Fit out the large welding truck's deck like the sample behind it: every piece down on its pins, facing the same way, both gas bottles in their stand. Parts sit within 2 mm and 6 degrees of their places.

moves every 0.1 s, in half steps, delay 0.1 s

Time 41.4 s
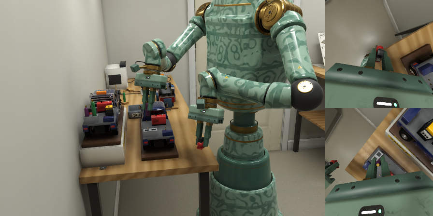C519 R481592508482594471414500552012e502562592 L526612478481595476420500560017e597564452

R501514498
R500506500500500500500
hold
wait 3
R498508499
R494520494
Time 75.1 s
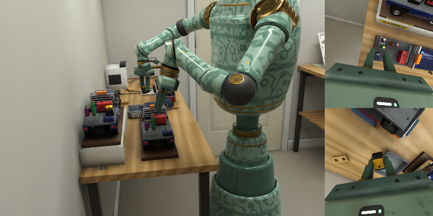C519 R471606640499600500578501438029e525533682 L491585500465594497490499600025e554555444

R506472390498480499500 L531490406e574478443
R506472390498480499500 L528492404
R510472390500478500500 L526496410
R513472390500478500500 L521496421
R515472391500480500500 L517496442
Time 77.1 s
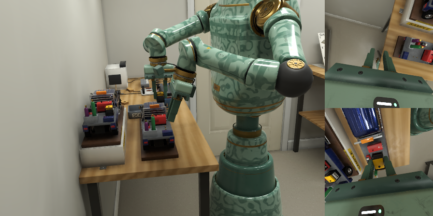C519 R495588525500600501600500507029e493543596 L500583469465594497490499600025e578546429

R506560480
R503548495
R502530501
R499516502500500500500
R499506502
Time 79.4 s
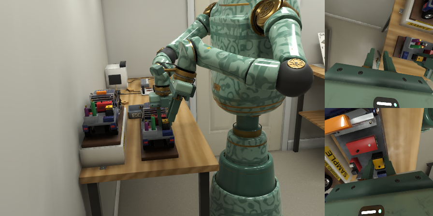C519 R497611521501600500600499508029e501556594 L500583469465594497490499600025e578545429

R500494500
R502492501
R502492501
R500492500
R500480500
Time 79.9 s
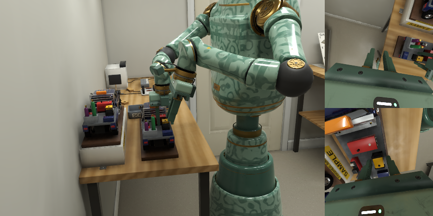C519 R497609521501600500600499508041e500555594 L500583469465594497490499600025e578545429

R502464501
R502434501
R499408502
R499396502
R500400500
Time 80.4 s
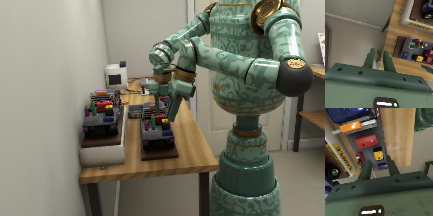C519 R497593522501600499600500508041e494544594 L500583469465594497490499600025e578545429

R500422500
R502450501e490468496
R502476501
R500492500
hold
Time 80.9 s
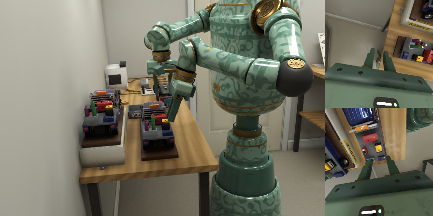C519 R497578521501600499600499508041e491535593 L500583469465594497490499600025e578545429

hold
hold
hold
hold
hold
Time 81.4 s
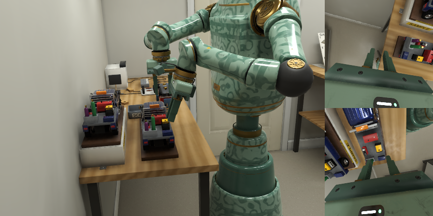C519 R497579521501600500600499508041e491535593 L500583469465594497490499600025e578545429

hold
hold
hold
hold
hold
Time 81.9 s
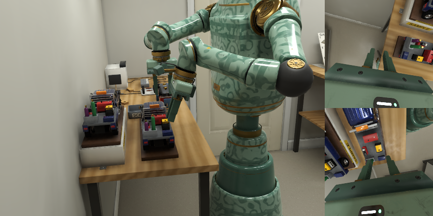C519 R497579521501600500600499508041e491535593 L500583469465594497490499600025e578545429

done
